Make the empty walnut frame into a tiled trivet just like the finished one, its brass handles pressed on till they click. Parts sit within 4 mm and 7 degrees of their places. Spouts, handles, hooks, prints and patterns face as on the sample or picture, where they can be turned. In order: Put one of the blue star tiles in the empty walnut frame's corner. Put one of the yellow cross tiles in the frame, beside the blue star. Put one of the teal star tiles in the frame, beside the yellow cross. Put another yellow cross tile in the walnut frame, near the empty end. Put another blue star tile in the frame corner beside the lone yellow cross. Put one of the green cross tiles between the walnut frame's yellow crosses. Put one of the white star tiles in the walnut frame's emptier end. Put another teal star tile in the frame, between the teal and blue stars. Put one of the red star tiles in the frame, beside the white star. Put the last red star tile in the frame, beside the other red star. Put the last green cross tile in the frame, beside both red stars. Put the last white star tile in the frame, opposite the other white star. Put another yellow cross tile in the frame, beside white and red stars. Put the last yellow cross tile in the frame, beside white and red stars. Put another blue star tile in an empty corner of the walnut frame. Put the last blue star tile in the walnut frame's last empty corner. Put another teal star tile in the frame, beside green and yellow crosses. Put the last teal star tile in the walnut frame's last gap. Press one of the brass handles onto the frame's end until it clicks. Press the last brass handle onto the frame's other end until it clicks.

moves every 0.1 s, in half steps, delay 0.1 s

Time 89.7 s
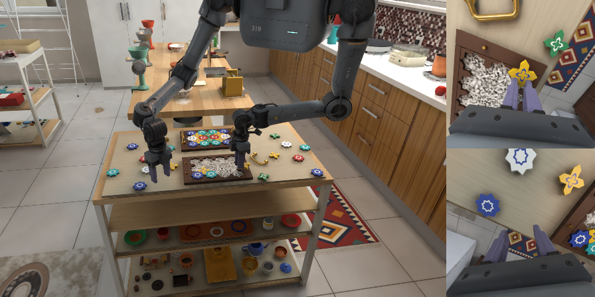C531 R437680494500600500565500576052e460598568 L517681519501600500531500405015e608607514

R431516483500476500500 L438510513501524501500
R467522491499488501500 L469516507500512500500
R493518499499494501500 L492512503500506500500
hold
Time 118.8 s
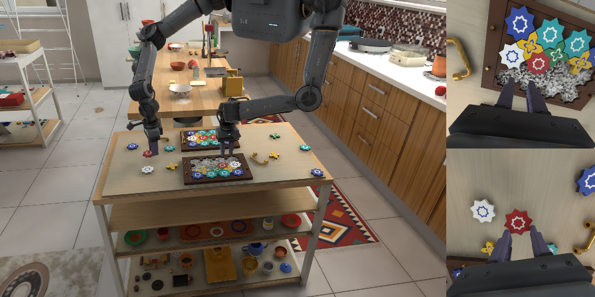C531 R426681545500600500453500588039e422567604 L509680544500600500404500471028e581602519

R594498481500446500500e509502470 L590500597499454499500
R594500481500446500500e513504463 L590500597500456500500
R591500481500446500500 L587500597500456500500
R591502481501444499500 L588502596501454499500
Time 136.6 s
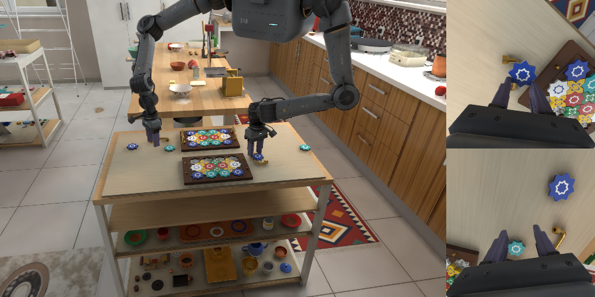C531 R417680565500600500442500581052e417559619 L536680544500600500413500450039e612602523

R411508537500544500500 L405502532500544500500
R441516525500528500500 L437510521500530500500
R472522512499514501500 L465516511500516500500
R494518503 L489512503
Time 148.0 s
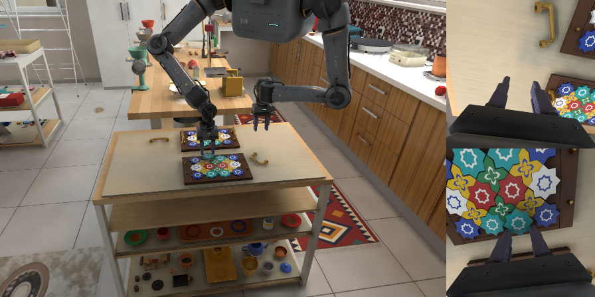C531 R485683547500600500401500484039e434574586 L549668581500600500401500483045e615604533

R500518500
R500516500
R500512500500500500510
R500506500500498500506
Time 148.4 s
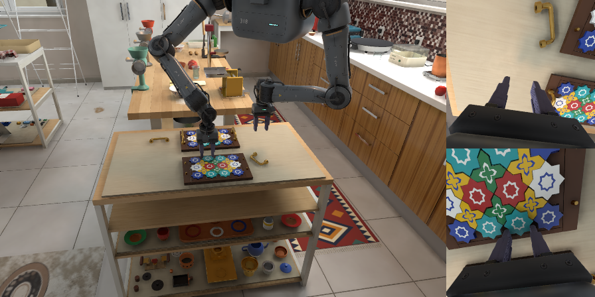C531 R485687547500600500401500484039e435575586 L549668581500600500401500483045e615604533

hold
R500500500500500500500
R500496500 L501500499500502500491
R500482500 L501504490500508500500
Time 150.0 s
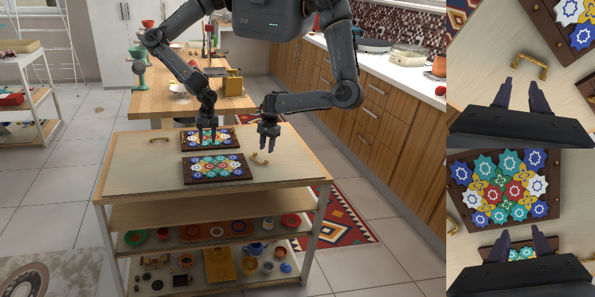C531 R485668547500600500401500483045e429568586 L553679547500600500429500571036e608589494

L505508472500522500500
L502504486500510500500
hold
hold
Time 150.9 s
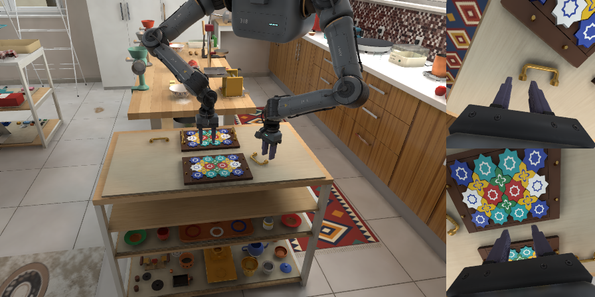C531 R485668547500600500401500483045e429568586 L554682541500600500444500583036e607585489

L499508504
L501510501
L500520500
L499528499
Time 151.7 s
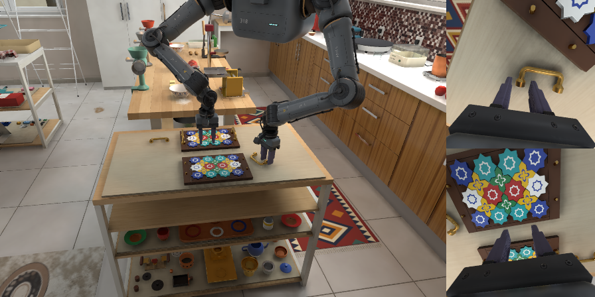C531 R485668547500600500401500483045e429568586 L554690542500600500444500583036e605586491

hold
hold
L500500500
hold
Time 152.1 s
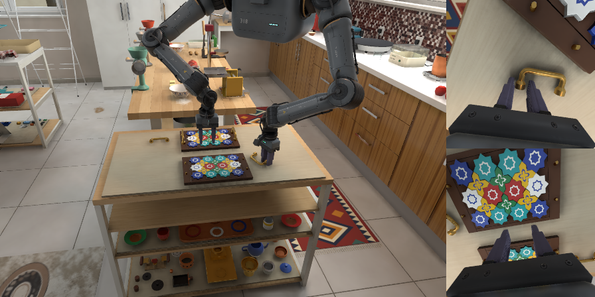C531 R485668547500600500401500483045e429568586 L554691542500600500444500583021e604587491

hold
R499500501499502499485 L500498500
R496496504498506493500 L500484500
R492490509497512486500 L497462500501500501504
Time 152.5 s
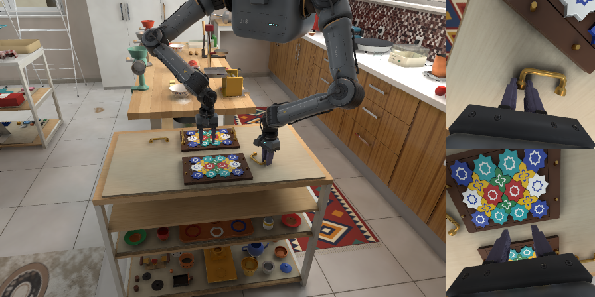C531 R485668547500600500401500484045e429568586 L554691542500600500444500583019e604587491

R486484515495520476500 L484430499502504504500
R482478519493528466500 L467410500500510508500
R478474521492532459500 L429428502499526521500
R478474521490534458500 L393458504500540533500
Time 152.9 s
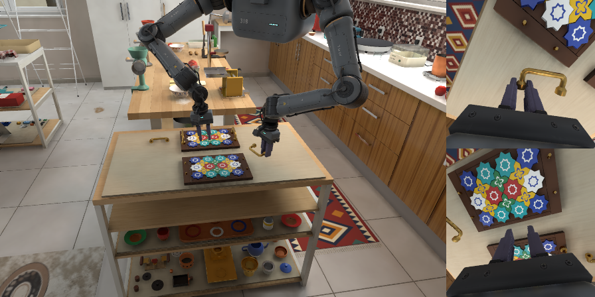C531 R482665550517598495401517498030e422564600 L550677542496600501447498585019e606584488

R478474521490534458500 L378476504498546537500
R477472519492534459500 L378480504500546538500
R477472519490534461500 L383480505501546540500
R477470519489534459500 L384478504500546541500
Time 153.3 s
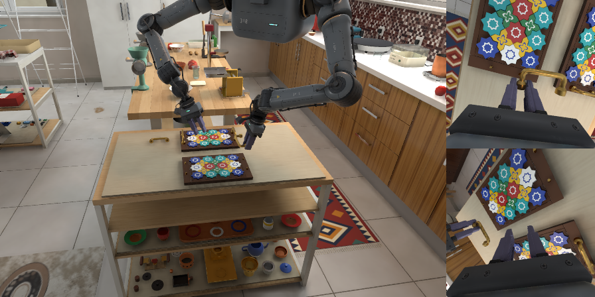C531 R477659555543588481414546520030e417558624 L526671543472596505478488597019e596580483

R477470519490532461500 L386478505500546541500
R474472516492530462500 L384478507500548541500
R479478513493524469500 L384478507500548541500
R486486509495516482500 L386478508501546540500
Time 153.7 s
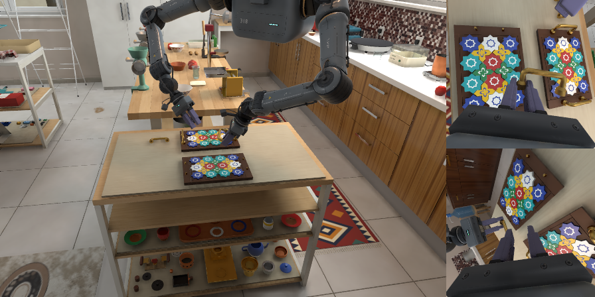C531 R472652559560571462438571534030e417552639 L501666544449584519517488598019e586575480

R494494503497508492500 L391478508501544537500
L400480505500540533500
L427484503499528524500
R500500500 L456490503499516516500
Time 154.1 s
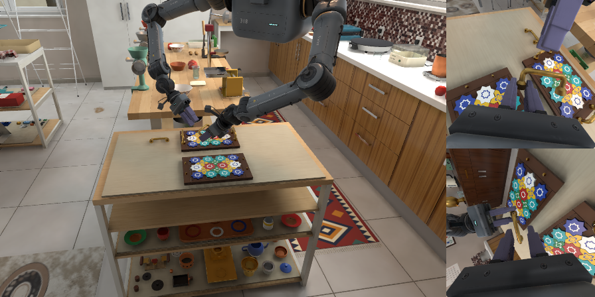C531 R470651560562564456447577537030e418550643 L477661546438568539550497586019e573574481

L482496502500508508500
hold
L499500499
hold
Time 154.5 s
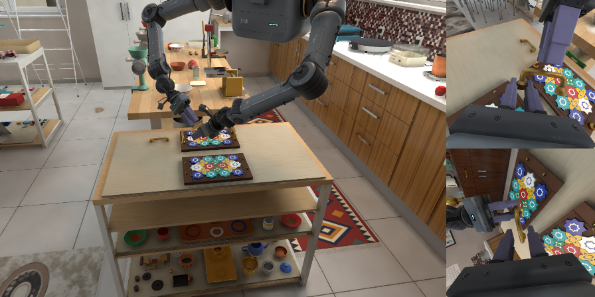C531 R470651560562564456447577537030e418550643 L471660547437564544557501582019e569573482

R501500499
R508506494
R518512489
R524518486e499516477
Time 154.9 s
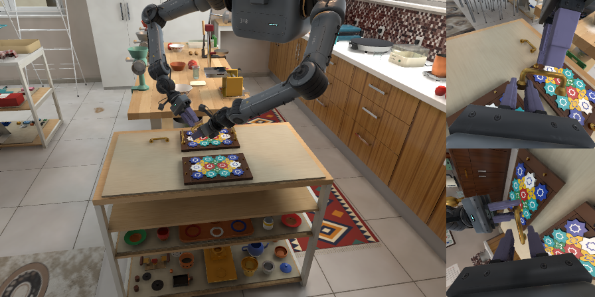C531 R471651559562564456447577537030e418551642 L471660546437564544557501582019e569573482

R522520485500498500500
R516518485
R514516491
R510510495
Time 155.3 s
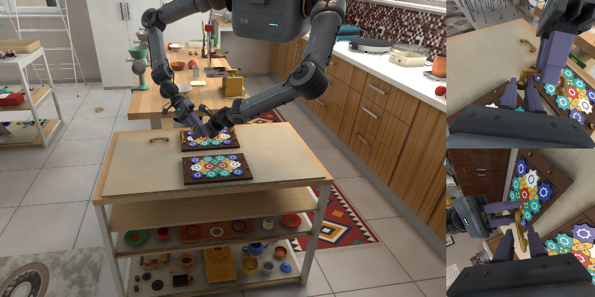C531 R476655556563564456447577536030e418555638 L471660546437564544557501582019e569573482

R506506497500500500470
hold
hold
hold
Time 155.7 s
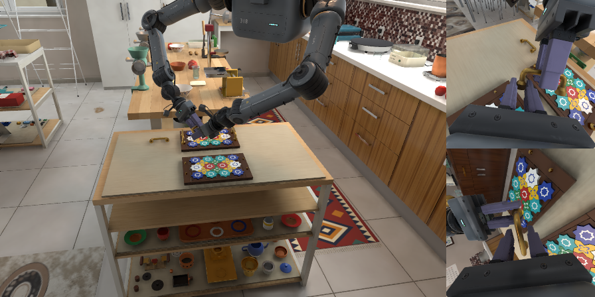C531 R477657555563564456447577536030e418556637 L471660546437564544557501582019e569573482

hold
hold
L500500500500500500513
hold
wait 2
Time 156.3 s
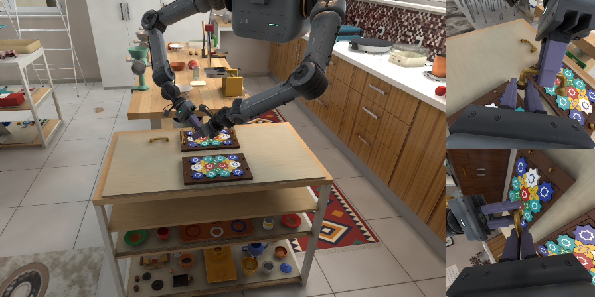C531 R477657555563564456447577536010e418556637 L471660546436564544557501582019e569573482

hold
hold
L503498500
L511490494
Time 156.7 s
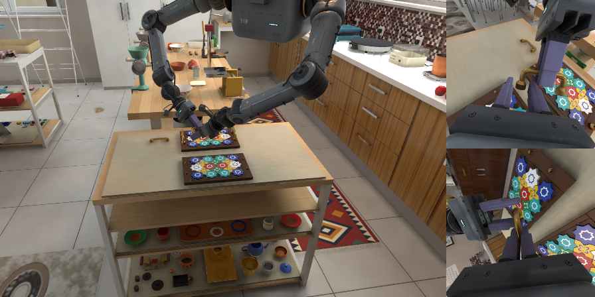C531 R477657555563564456447577536010e418556637 L471660546437564544557501582032e569573482

R500500497 L523478481500500497500
R497504489502494507500 L545466457497500494500
R494508478503486517500 L559462431493500490500
R487516461507478528500 L562490402484500477500
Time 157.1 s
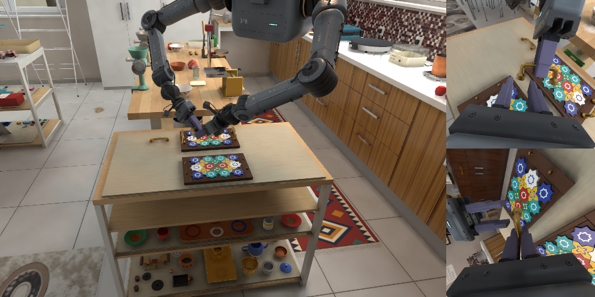C531 R476657554562567459443574535010e418557635 L479655540438566542557501582032e574569477

R481520450508468538500 L555522382475500463500
R475520444510464545500 L548536372470500456500e468436476
R474520443511462546500 L548538370470500453500
R475520441511462546500 L549538368470500453500
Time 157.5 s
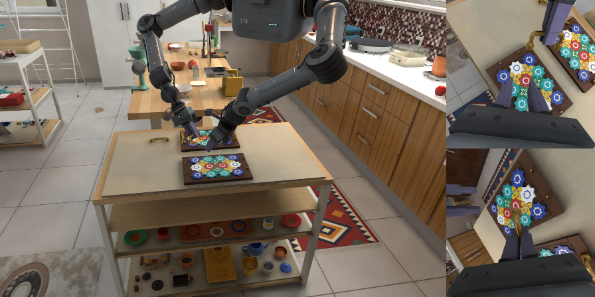C531 R472662543547585477417552523010e417559619 L490659514459587528557501582032e576556469

R475520441510462548500 L551538369470502456500
R473520442510462548500 L547534380470502459500
R473524442510464545500 L540528395475500463500
R476542447510468539500 L529518425482500472500
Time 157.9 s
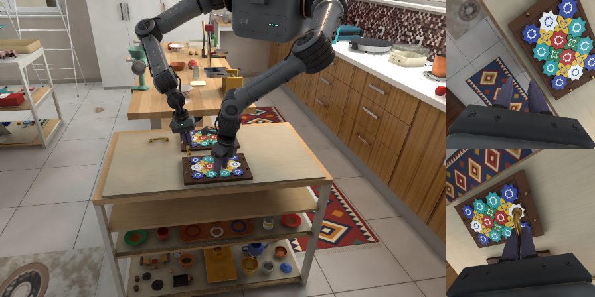C531 R466666530519598494402519499010e421560593 L501666487489599508558500582032e565549470

R482560458508474532500 L518512454488500483500
R492560479504486520500 L509506478494500492500
R498546493
R499526501
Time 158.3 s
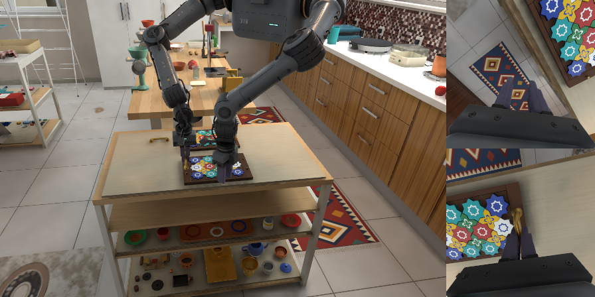C531 R463678522499600500401499483010e432563574 L505668478500600501558499582032e559548472

hold
hold
hold
R502506504500500497500
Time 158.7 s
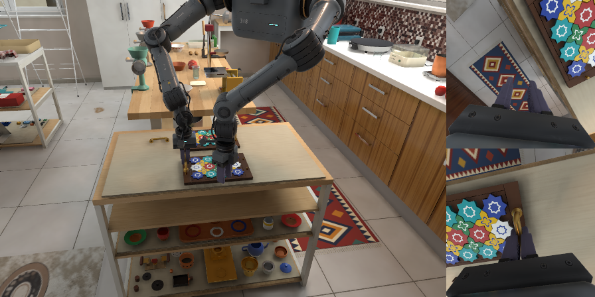C531 R463680522499600500401499484010e434565574 L504668478500600501558500582032e558548472

R503512506500500494500
R502514504
R500514500
R500512500
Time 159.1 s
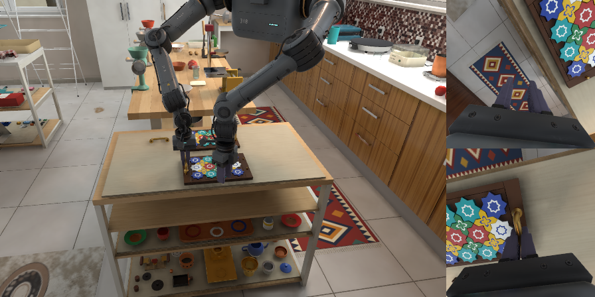C531 R463682523502600500401502484010e434566575 L504668479500600501558500582032e558548472

R500512500
R501516501
R501516501
R501520501
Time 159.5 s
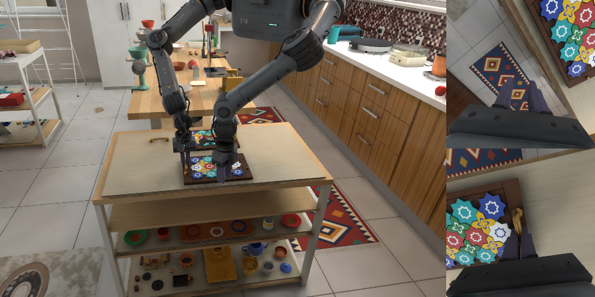C531 R463684523502600500401502484010e435567574 L504668479500600501558500582032e558548472

R503526503
R504526504
hold
hold
R502512504
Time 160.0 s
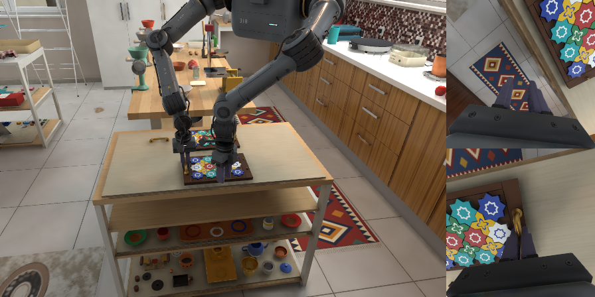C531 R463685523502600499401502484010e436568574 L504668479500600501558500582032e558548473

R502502504
R503500503
hold
hold
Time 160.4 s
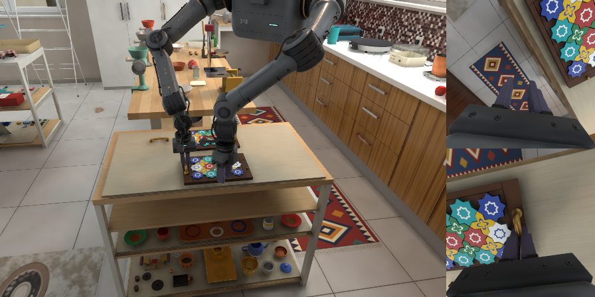C531 R463685523502600499401502484010e435568575 L504668478500600501558500582032e558548472

hold
hold
hold
R503500503501500499520
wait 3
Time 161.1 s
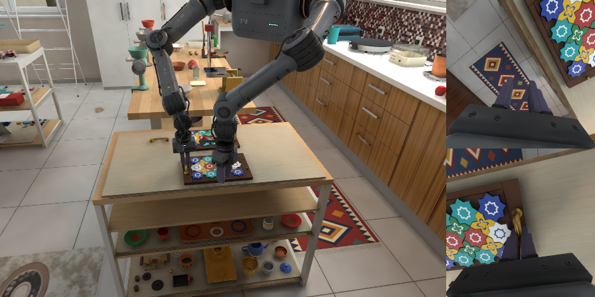C531 R463685523502600499401502484010e435568575 L504668478500600501558500582032e558548472

hold
hold
R497496500
R499484501
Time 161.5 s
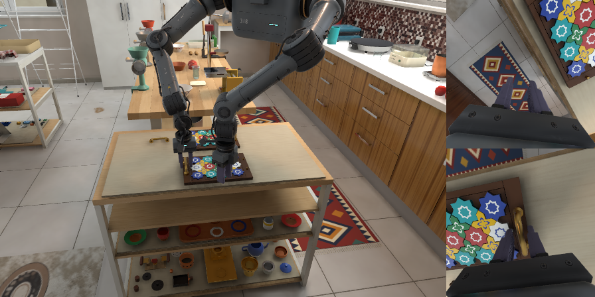C531 R463685523503600500401502484030e435568575 L504668479500600501558500582032e558548472

R499468504500500500506
R491448519
R477438542501500501500
R459458576e443462564
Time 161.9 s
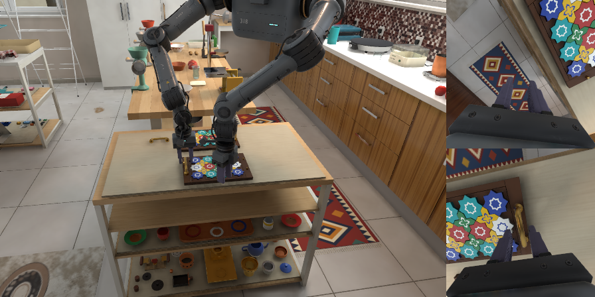C531 R462678525503600500401502484036e431564577 L504668478500600501558500582032e558548472

R448486602e445470585
R445500615500498500500e450474598
R447502615499498501500
R446500611
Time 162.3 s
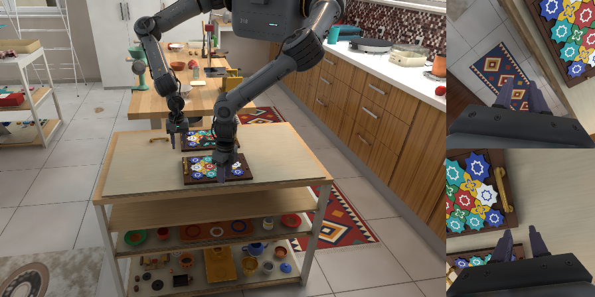C531 R452672545502600500401502483036e419557595 L504668479500600501558500582032e558548472

R444500612501498501500
R443500614
R446504611
R454518599
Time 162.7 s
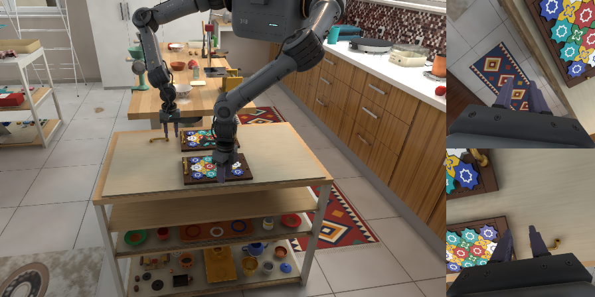C531 R440672570500600500402500482036e413551618 L504668479500600501558500582032e558548472

R462532579
R477538545499498501500
R493534516
R500520503500500500500
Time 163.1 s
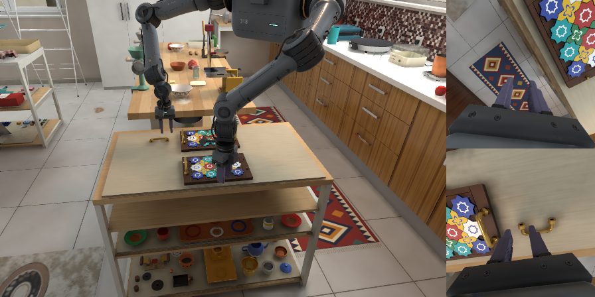C531 R432678587500600500402500481036e414549630 L504668479500600501558499582032e558548472

hold
R499500499
hold
R501500499
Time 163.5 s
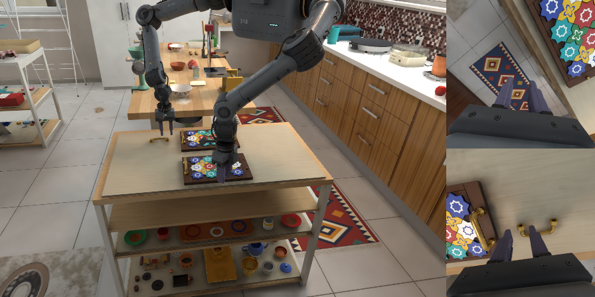C531 R432681588500600500402500481036e414550629 L504668479500600501558500582032e558548472

hold
R500506500
R500518503
R500528503e504514481
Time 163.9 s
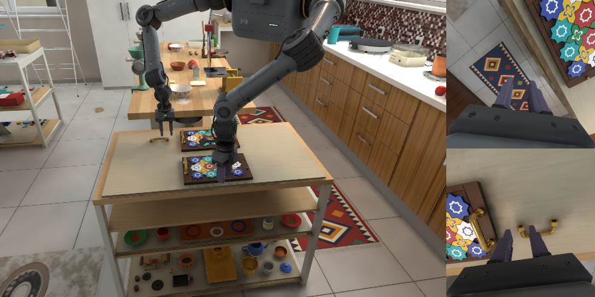C531 R432682587500600500402500481036e414550629 L504668479500600501558500582032e558548472

R500532503500502500500
R500530497
R500528500
R500522500
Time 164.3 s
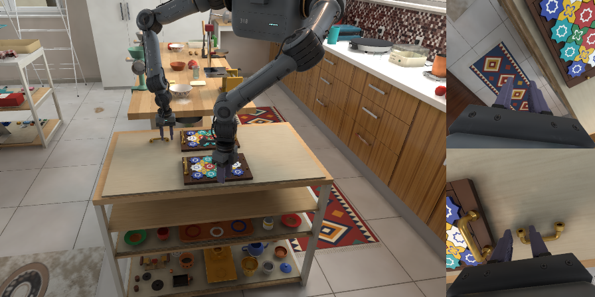C531 R432688588500600500402500482036e415554625 L504668479500600501558500582032e558548473

R499514501
R500508500500500500476
hold
hold
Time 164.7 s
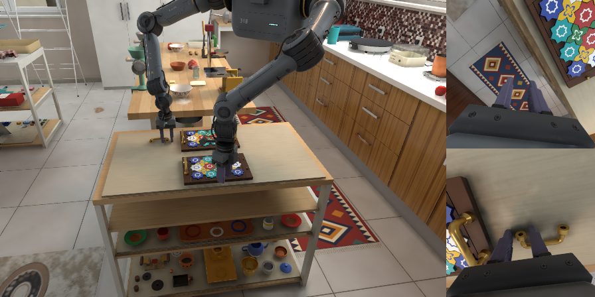C531 R432691588500600500402500482036e416556624 L504668479500600501558500582032e558548473

hold
hold
hold
hold
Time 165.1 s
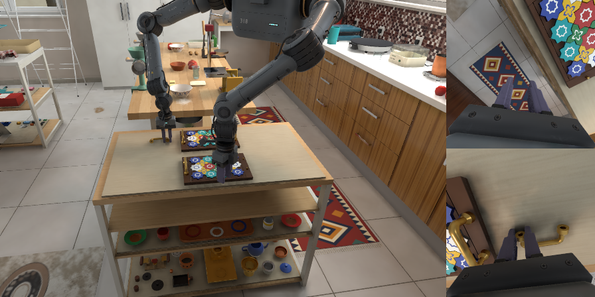C531 R432691588500600500402500482019e416556624 L504668479500600501558500582032e558548473

hold
R500492500500500500504 L500500506500496500497
R500476500 L499496518501490501500
R500450500 L497492541506478503500
R504418498501502499500 L497488565510466504500
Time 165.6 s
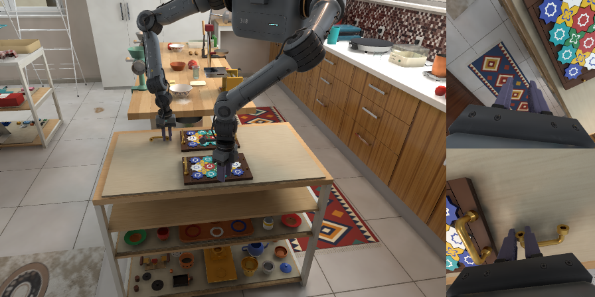C531 R432688588500600500402500482019e416555625 L504668481499600501553499585032e559548472

R520414494510512493500 L497484582513456507500
R543438486521528484500 L496482586514450508500
R562464478526538478500 L497482582514446508500
R564480478530542476500 L496482581514446508500
